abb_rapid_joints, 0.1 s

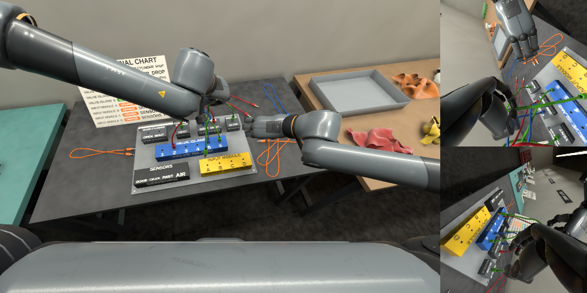R joints 28 83 -58 136 37 -20 -20, 492 -128 238, 64 5 -76, -2 100 5, 30, tips 17 23 124, 26 70 125, 6 70 125, -15 70 121. L joints 110 57 -113 127 49 -49 37, 542 38 319, 41 42 -81, -46 86 21, 0, tips 18 -37 108, 24 -53 109, 6 -45 63, -14 -43 57. Torso joints 773. Base. Head 0 57. Camera 120 0 714, 54 0 -84, 0 -100 0
T_ROB_R: MoveAbsJ [28.4,83.2,-58.5,136.4,36.8,-20.1,-20.5], vmax, fine, tool0;
T_ROB_R: g_MoveTo 29.9;
T_ROB_R: Set_thumb [16.6,23.5,123.6];
T_ROB_R: Set_index [25.6,69.8,124.9];
T_ROB_R: Set_middle [5.6,70.0,124.8];
T_ROB_R: Set_ring [-14.7,70.3,120.9];
T_ROB_L: MoveAbsJ [109.6,57.1,-113.2,127.4,48.8,-49.2,36.9], vmax, fine, tool0;
T_ROB_L: g_MoveTo 0.0;
T_ROB_L: Set_thumb [17.7,-37.1,108.4];
T_ROB_L: Set_index [24.4,-52.6,109.3];
T_ROB_L: Set_middle [5.6,-45.4,63.2];
T_ROB_L: Set_ring [-13.6,-43.0,56.6];
Set_torso [773.3];
Set_base [0.0,0.0,0.0];
Set_head [0.0,57.3];

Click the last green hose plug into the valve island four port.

T_ROB_R: Set_thumb [15.9,22.6,123.5];
T_ROB_R: Set_index [25.7,69.9,124.4];
T_ROB_R: Set_middle [5.6,70.0,124.3];
T_ROB_R: Set_ring [-15.0,70.2,120.9];
T_ROB_L: g_MoveTo 0.3;
T_ROB_L: Set_thumb [18.1,-44.4,105.0];
T_ROB_L: Set_index [24.0,-46.5,106.0];
T_ROB_L: Set_middle [5.6,-45.5,63.1];
T_ROB_L: Set_ring [-13.4,-42.4,56.2];
